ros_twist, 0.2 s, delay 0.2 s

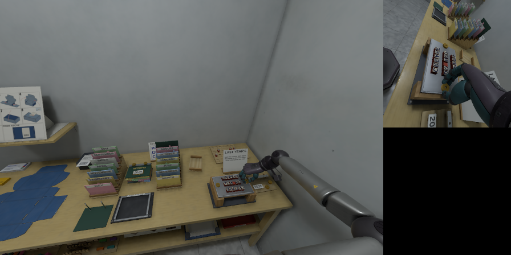R 476 -220 107, 0 -1 -100, 31 95 -1, 15, tips 11 32 124, 24 60 125, 7 64 125, -10 40 59, -21 40 53. Base. Camera 30 145 786, 84 -6 -54, -7 -100 0

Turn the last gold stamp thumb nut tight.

twist: {linear: {x: -0.005, y: 0.003, z: 0.001}, angular: {x: -0.01, y: 0.03, z: -1.05}}
gripper: {position: 0.000}
thumb: {thumb_x: 0.000, thumb_y: -0.005, thumb_z: 0.005}
index: {index_x: 0.001, index_y: 0.008, index_z: 0.004}
middle: {middle_x: 0.000, middle_y: 0.000, middle_z: 0.000}
ring: {ring_x: -0.005, ring_y: 0.004, ring_z: -0.002}
little: {little_x: -0.002, little_y: 0.005, little_z: -0.004}
cmd_vel: {linear: {x: 0.000, y: 0.000}, angular: {z: 0.00}}
